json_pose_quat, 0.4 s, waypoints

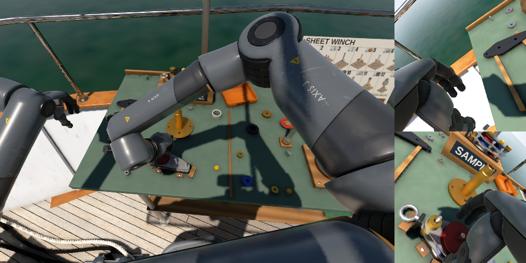R 441 61 58, 0 0 -100, 86 -51 0, 66, tips 16 5 123, 27 87 125, 6 88 125, -13 41 64. L 590 346 144, -1 2 -100, -100 0 1, 46, tips 17 -15 124, 26 -78 125, 6 -78 125, -13 -40 67. Base. Head -10 54. Camera 122 -12 608, 58 -10 -81, -17 -99 0
{"right": {"position": [0.441, 0.061, 0.058], "rotation": [0.001, 0.869, 0.494, -0.001], "gripper": 0.066, "thumb": [0.016, 0.005, 0.123], "index": [0.027, 0.087, 0.125], "middle": [0.006, 0.088, 0.125], "ring": [-0.013, 0.041, 0.064]}, "left": {"position": [0.590, 0.346, 0.144], "rotation": [0.003, -0.707, 0.707, 0.009], "gripper": 0.046, "thumb": [0.017, -0.015, 0.124], "index": [0.026, -0.078, 0.125], "middle": [0.006, -0.078, 0.125], "ring": [-0.013, -0.040, 0.067]}, "base": [0.000, 0.000, 0.000], "head": [-0.173, 0.942]}

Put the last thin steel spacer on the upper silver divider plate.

{"right": {"position": [0.441, 0.060, 0.060], "gripper": 0.065, "index": [0.027, 0.088, 0.125], "ring": [-0.013, 0.040, 0.067]}, "left": {"gripper": 0.047, "index": [0.027, -0.077, 0.125]}}
